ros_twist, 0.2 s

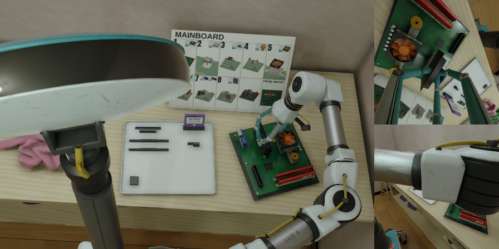R 606 -320 95, -14 29 -95, -42 85 32, 8, tips 0 -21 198, 3 4 199, -4 4 199. Base. Camera -145 -156 1472, 48 6 -88, 17 -98 3

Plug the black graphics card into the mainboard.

twist: {linear: {x: -0.007, y: 0.015, z: -0.005}, angular: {x: -0.26, y: -0.24, z: 0.03}}
gripper: {position: 0.034}
thumb: {thumb_x: 0.000, thumb_y: 0.000, thumb_z: 0.000}
index: {index_x: 0.000, index_y: 0.000, index_z: 0.000}
middle: {middle_x: 0.000, middle_y: 0.000, middle_z: 0.000}
cmd_vel: {linear: {x: 0.000, y: 0.000}, angular: {z: 0.00}}
